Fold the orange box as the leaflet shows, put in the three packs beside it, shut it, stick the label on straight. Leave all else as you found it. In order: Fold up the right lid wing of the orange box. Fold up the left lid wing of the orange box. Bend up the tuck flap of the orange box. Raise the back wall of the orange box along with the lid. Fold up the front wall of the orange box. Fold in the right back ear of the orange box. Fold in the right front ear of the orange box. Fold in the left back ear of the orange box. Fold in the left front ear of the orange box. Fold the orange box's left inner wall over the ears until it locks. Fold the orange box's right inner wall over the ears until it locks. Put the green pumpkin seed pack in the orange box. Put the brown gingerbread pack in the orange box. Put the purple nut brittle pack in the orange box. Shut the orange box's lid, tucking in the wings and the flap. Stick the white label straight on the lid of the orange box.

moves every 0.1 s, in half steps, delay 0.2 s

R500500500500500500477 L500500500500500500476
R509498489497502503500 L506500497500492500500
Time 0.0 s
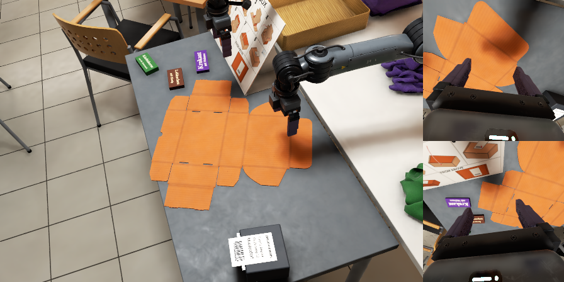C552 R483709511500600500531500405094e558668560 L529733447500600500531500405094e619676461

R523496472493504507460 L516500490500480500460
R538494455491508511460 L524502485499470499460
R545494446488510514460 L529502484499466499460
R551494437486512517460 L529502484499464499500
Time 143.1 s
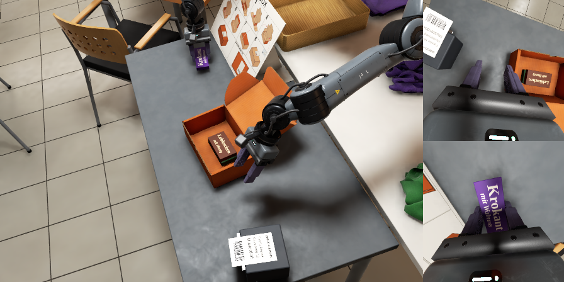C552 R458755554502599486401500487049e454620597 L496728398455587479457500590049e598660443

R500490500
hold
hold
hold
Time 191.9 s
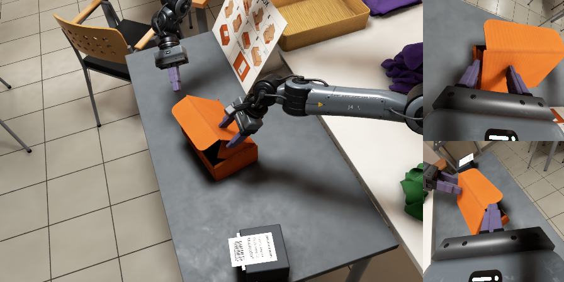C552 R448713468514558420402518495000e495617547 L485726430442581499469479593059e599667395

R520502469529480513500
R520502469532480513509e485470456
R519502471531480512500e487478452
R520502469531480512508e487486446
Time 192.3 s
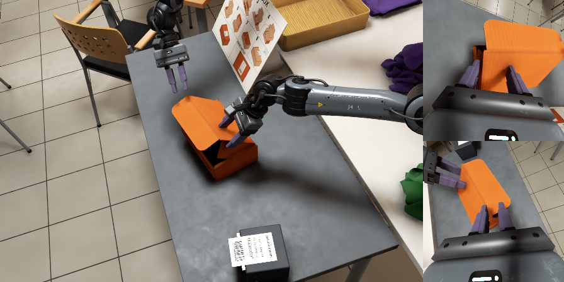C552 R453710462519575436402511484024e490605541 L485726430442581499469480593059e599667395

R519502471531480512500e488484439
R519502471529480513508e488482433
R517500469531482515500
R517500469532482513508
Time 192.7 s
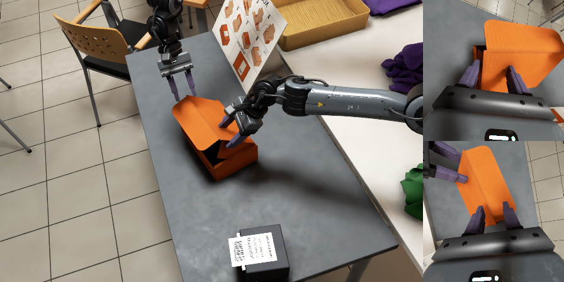C552 R457710456519589459405507471041e487602529 L485726430442581499469480593059e599667395

R517500469531480512500e501496418
R517500472529480513508e504508424
R517500472529482513500
R515502472528482512500
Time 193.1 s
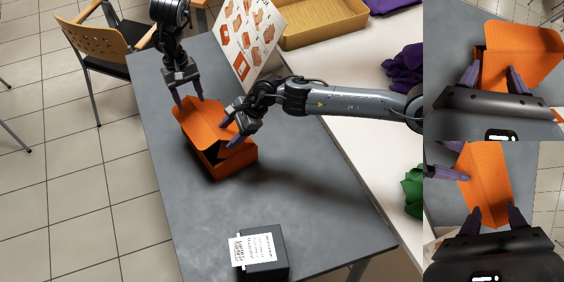C552 R461710449514598483409505458057e486598512 L485726430442581499469480593059e599667395

R509522483518488507500
R503542494
R501552504e507546487
R500548500e509546494
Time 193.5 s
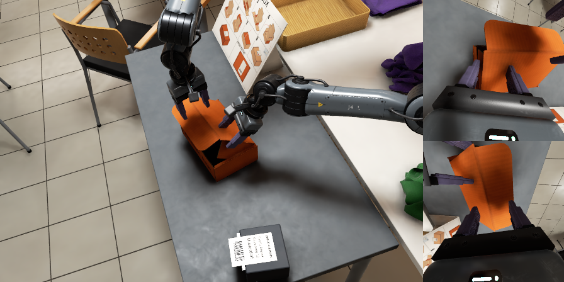C552 R464712443506600503415507449065e489600495 L485726429442581499469480593059e599667395

R500538500
R501524499
R500512500
hold
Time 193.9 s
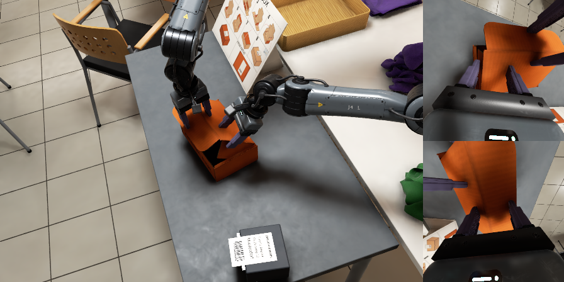C552 R464722444506600504415507449065e491608493 L485726430442581499469480593059e599667395

hold
hold
L513490490500500500497
L526480481500500500473
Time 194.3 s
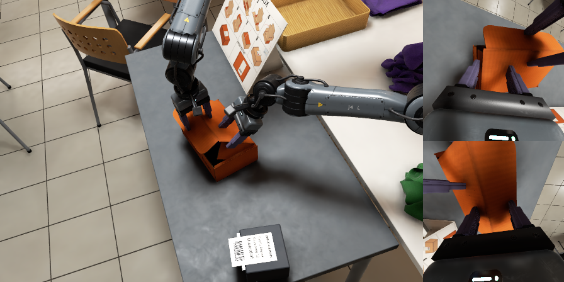C552 R464724444506600504415507449065e491609492 L485726430442581499469480593059e599667395

L532484469
L532490464500500500460
L530492459500500500473
L528496462503502497474
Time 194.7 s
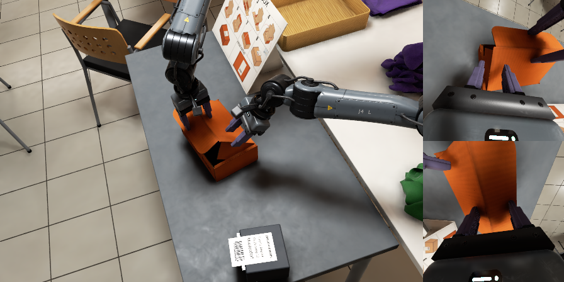C552 R464724444506600503415507449065e491609493 L490723425442581499469480593032e604669392

L515516472510506487500
L503536486517510480500e485506539
L494552500520512478500
L490558510519512479500
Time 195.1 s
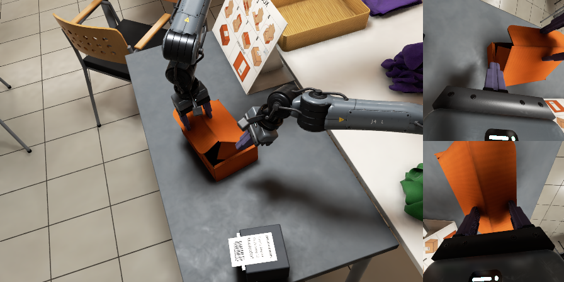C552 R464724444506600503415507449065e491609493 L495725417447585505471477593000e610670389

L487554515513508487500
L490548518
L497542514
L500534508
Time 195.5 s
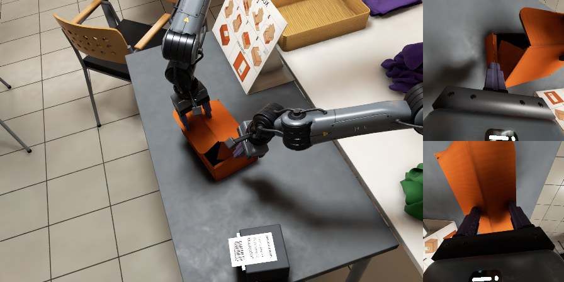C552 R464723444506600503415507449065e491609492 L493735419458589518474469592000e601668396

L501526501
R500502500 L503520497
R508514506501500496500 L504520496
R518526510504500493500
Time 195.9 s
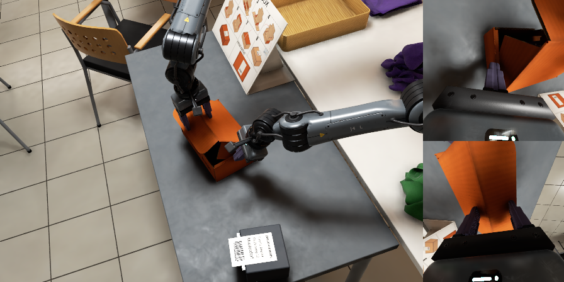C552 R464723444506600503415507449065e491609492 L492742422458589519474468591000e598667397

R524532513506500492500
R522532512506500492500
R521532513504500493500
R520532512504500493500
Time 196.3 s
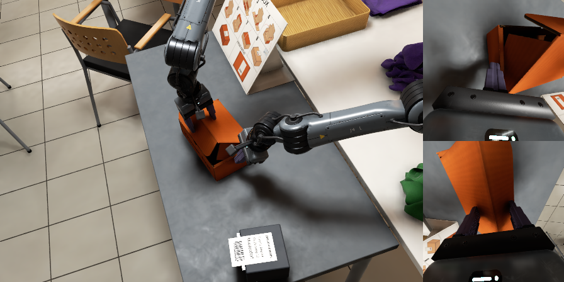C552 R467729446511599506415513449065e492613490 L493745421458589518474469592000e598667397

R510530507504500493500
R501528501 L503500500
R492524494501500499500
R487518493
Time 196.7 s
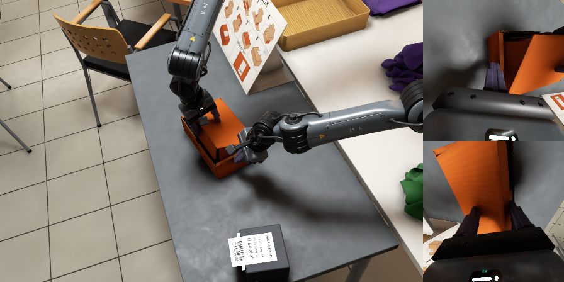C552 R470735447516598509416519450065e495618487 L493745421458589518474469592000e598667397

R490510493
hold
hold
hold
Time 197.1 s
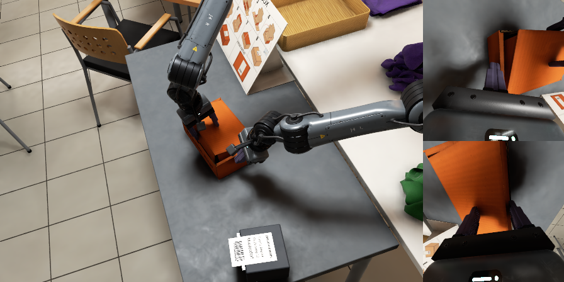C552 R468738446517598510416520450065e500623481 L493745421458589518474469592000e598667397

R492502497496500504509
R485504493494500508518
R485504493496500510500
R487504490494500508523
R487504493494500508500
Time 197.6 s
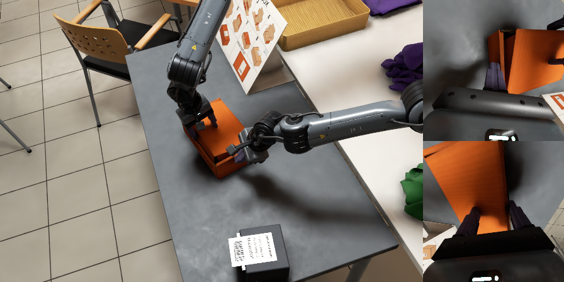C552 R466738446514599508415516449070e499623482 L493745421458589518474469592000e598667397

R486506494494502511500
R487514493491500517500
R490518493488500520500
R496518496491500514500
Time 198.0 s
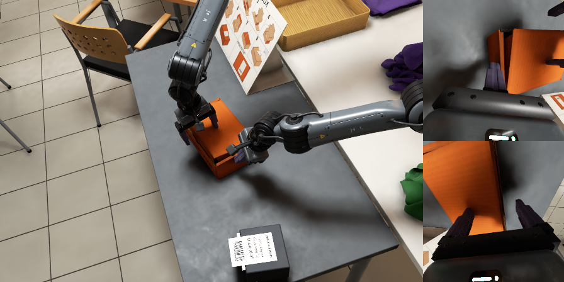C552 R464739444507600504414508449094e498622485 L493745421458589518474469592000e598667397

R499514499
hold
hold
hold
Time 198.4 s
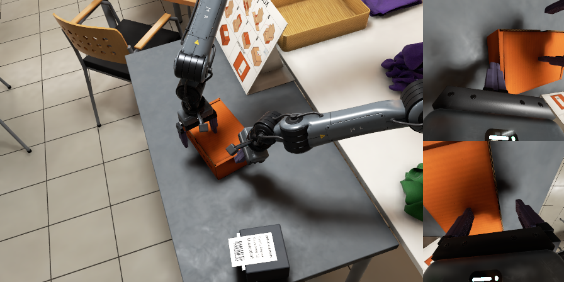C552 R462742443498600499414497449094e496622490 L493745421458589518474469591000e598667397

R500488500 L514470492e524510496
R499464499 L530440485e545518489
R499436499 L534432484e545518489
R500424500 L528436489e534514498
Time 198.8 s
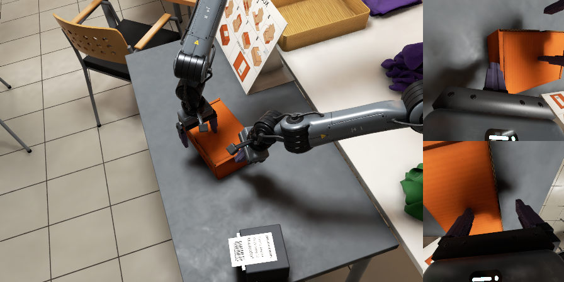C552 R463741443498600499414497449093e495621490 L494742421458589518474469592000e601668397

R499448501 L517458495e518506502
hold
R503502500
hold
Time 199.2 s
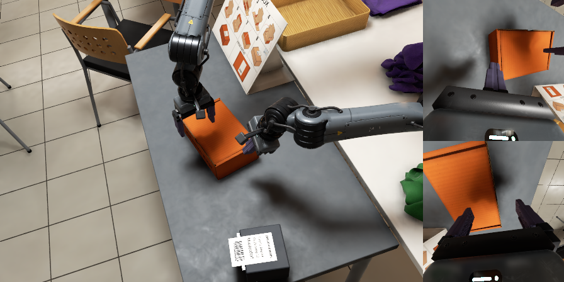C552 R462728443497600498414496449093e490611496 L500729418458589518474469592000e608671396

R499496501 L499494496500498500500
R500478500 L509470469506494500500
R500460500 L518446438511488500513
R500452497 L521436424514486500500
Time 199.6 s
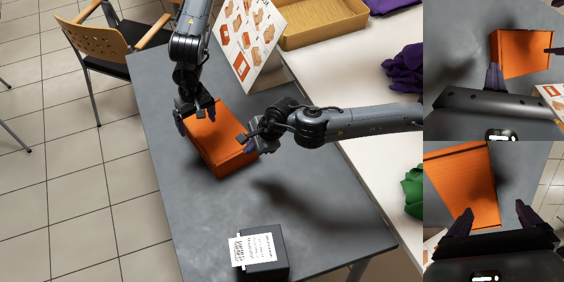C552 R462728443497600498414497449093e490611496 L500729418458589518473469591000e608671396

R500450500 L520434423514486500517
R499450501 L521436424514486500500e490498498
R500450500 L523438420516484502514e488490476
R500452500 L523440417516484502500e495480435
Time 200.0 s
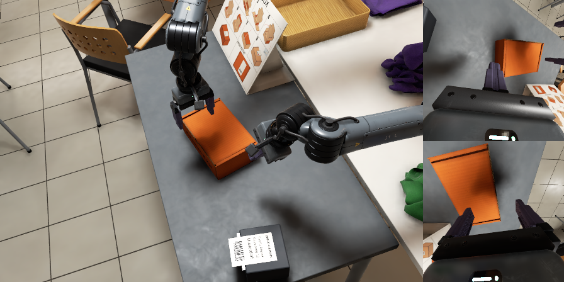C552 R462718443497600498414496449093e488604499 L504715403455587522465461585006e610672395

R501452499 L521440415514486500500e510466396
R500450500 L523442414514486500500e525454379
R499450499 L524442416517484500505e532450386
R500452500 L523442417517484500500e533448404
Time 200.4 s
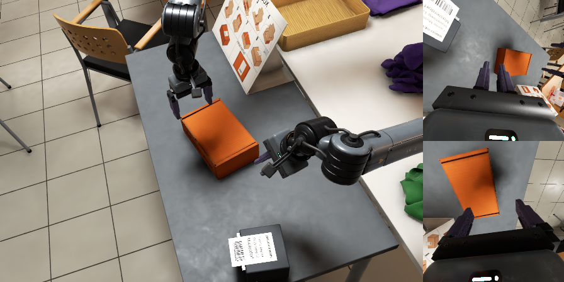C552 R462708443497600498414496449093e487597503 L509704387451584525457452577020e611668382

R500452500 L523444417516486502500e532448419
R500450500 L521444418516486502500e537444423
R501452501 L523442417516484502504e538438424
R500450500 L521442415516484502500e538432430
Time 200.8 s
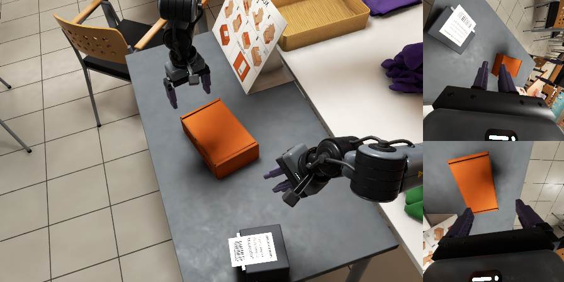C552 R462696443497600498414496449093e486590505 L514689366447580529448442563025e618656360

R500450500 L523444417516486502500e538430438
R500452500 L523442417516486502500e538428444
R500452500 L523442417516484502500e535426450
R500450500 L523444417514484500500e532426458
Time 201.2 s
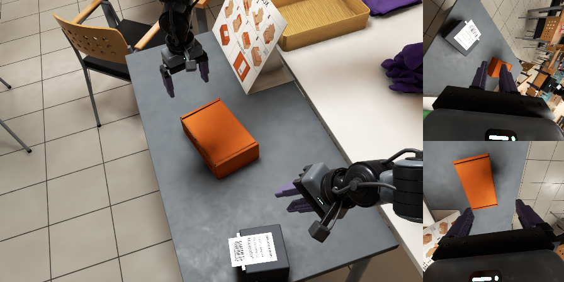C552 R462685443497600498414496449093e487584508 L519677348443575532442435549029e626642345

R500454500 L521446421513486502500e525434468
R500472500 L512468452508492503500e512460480
L503492486
L500502503
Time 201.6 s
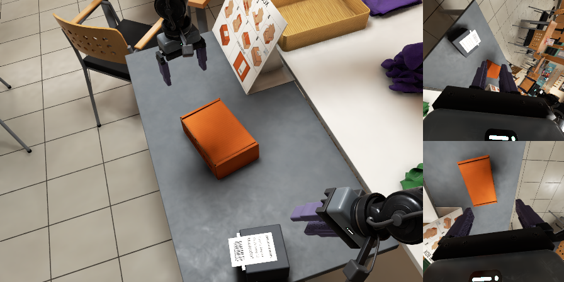C552 R462674443497600498414496449093e487578509 L524664329438571533438430535029e633626335

hold
hold
hold
B500503497
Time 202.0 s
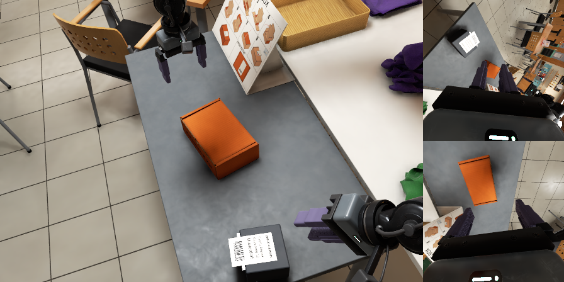C552 R462673443497600498414497449093e487578510 L525663328437570534438429533029e634624335

B500513487
B500528474
B500541461
B500550452
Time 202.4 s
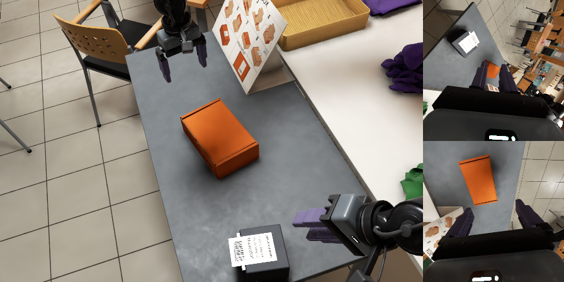C552 R463673444497600499413497450093e489578510 L524663328438570535439429534029e633624332

B501556445
B501559443
B501558445
B501552450
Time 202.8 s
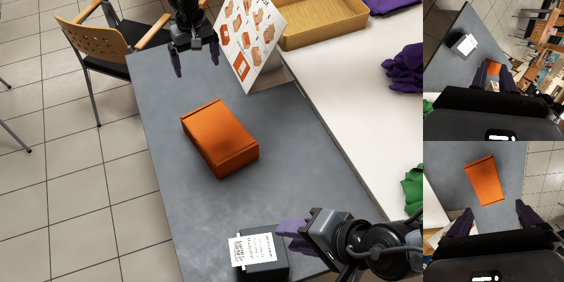C552 R470673446497600499408497461093e506578509 L517663323442570542443429541029e624624313

B501542458
B500530470
B500517483
B499508492
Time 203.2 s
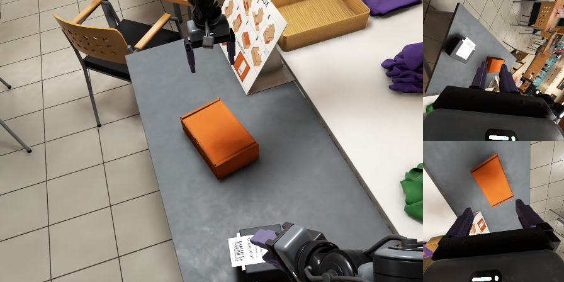C552 R481673448497600499403497478093e525578504 L505663319451570551451429551029e610624293

B496510489
B491522476
B487537461
B484548450
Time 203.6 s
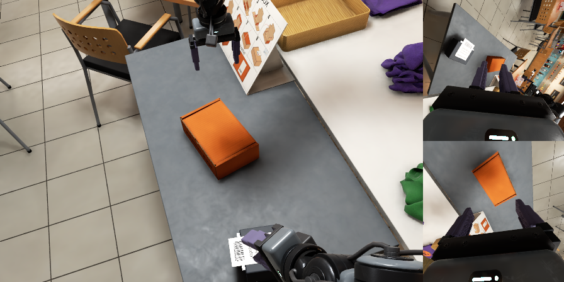C552 R484673450497600500402497482093e530578503 L502663320453570553454429553029e607624288

B482554444
B481556442
B482555443
B484550448
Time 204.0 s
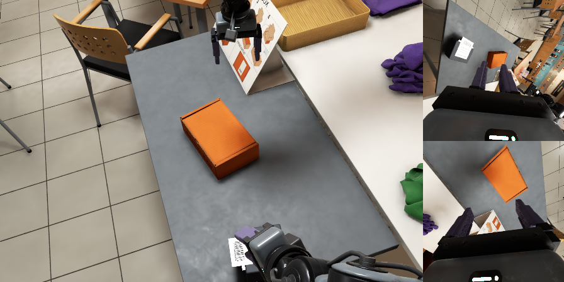C552 R499673453497600500400497496093e553578499 L499663321461570559462429559029e598624275

B486540458
B490529469
B494516483
hold
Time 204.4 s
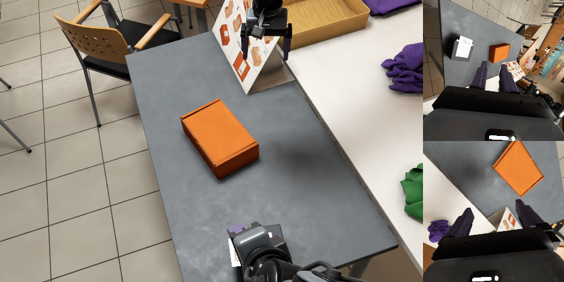C552 R517673453497600500401497512093e577578490 L495663323471570565472429565029e586624262

hold
hold
hold
hold
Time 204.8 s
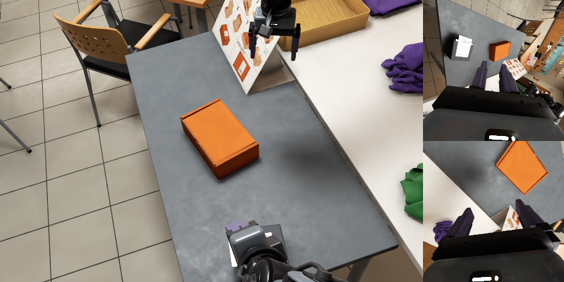C552 R520673453497600501401497515093e581578488 L495663324473570566474429565029e583624260

hold
hold
R500502500 L500502500
R500508500e500508500 L500508500e500508500
R500516500e500516500 L500516500e500518500
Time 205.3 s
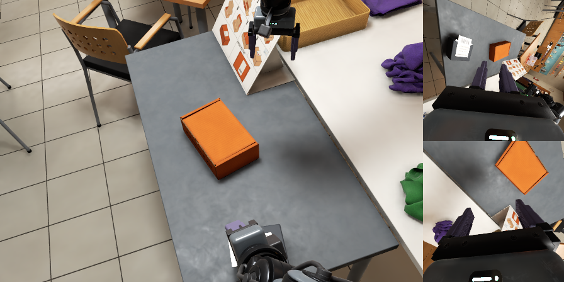C552 R520673453497600501401497515093e581578489 L495663324473570566474429565029e583624260

R500526500e500526500 L500526500e500526500
R500532500e500534500 L500532500e500534500
R500540500e500540500 L500540500e500540500
R500548500e500544500 L500548500e500544500
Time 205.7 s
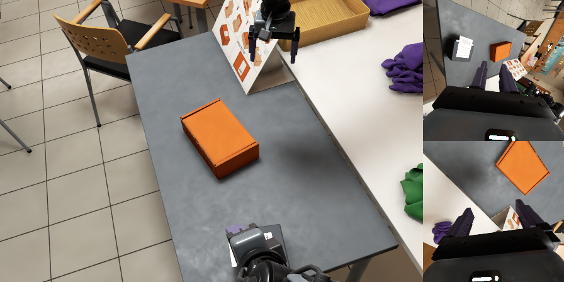C552 R520676453497600501401497515093e581581488 L495666324473570566474429565029e583628260

R500552500e499548499 L500552500e503546500
R500550500e500546500 L500550500e503546500
R500542500e500542500 L500542500e500542500
R500538500e501542501 L500540500e500540500
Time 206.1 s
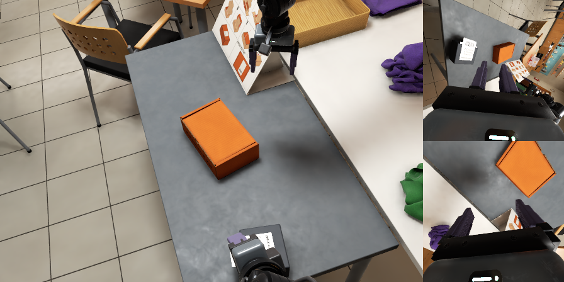C552 R520687453497600501401497515093e581591488 L495677324473570566474429565029e583637260

R500540500e500540500 L500540500e500540500
R500540500e500540500 L500538500e500540500
R500540500e500540500 L500540500e500540500
R500538500e500538500 L500538500e500540500
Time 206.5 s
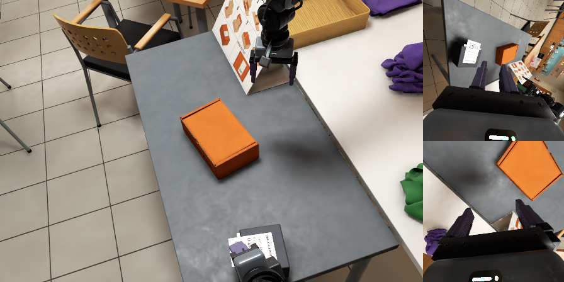C552 R520696453497600501401497515093e581601488 L495686324473570566474429565029e584647260

R500540500e500540500 L500542500e500540500
R500540500e500540500 L500540500e500540500
R500540500e500540500 L500540500e500540500
R500538500e500540500 L500538500e500540500
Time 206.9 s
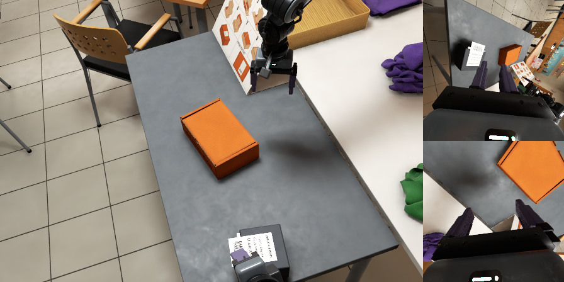C552 R520705453497600501401497515093e581610488 L495695324473570566474429565029e584656260

R500540500e500540500 L500540500e500540500
R500542500e500540500 L500540500e500540500
R500538500e500540500 L500538500e500538500
R500536500e500538500 L500536500e500538500
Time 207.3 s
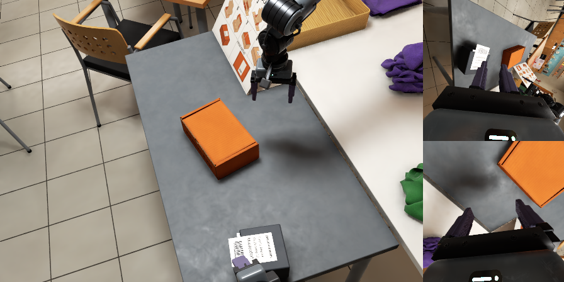C552 R520714453497600501401497515093e581619488 L495704324473570566474429565029e584665260

R500538500e500538500 L500538500e500538500
R500536500e500538500 L500538500e500538500
R500540500e500538500 L500540500e500538500
R500540500e500538500 L500538500e500538500
